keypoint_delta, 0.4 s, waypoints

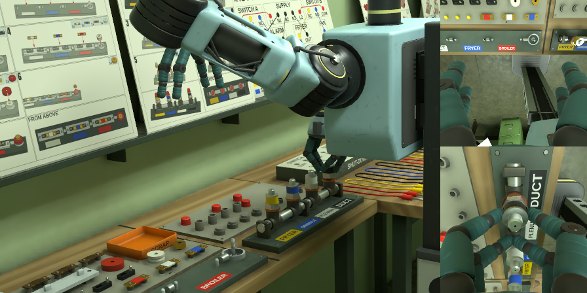R 241 496 1811, -5 100 -7, 80 0 -60, 23, tips 18 -18 131, 19 21 131, -19 5 126, -19 -7 126. L -67 209 1404, 0 100 0, 60 0 80, 112, tips 19 66 131, 19 -66 131, -19 -66 131, -19 66 131. Base. Camera 597, -1 23 97, 100 5 0

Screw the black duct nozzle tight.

R497500506530499522455499518t500509497i500485495m500502501r500498501 L500500500500500499500500499 B500500500
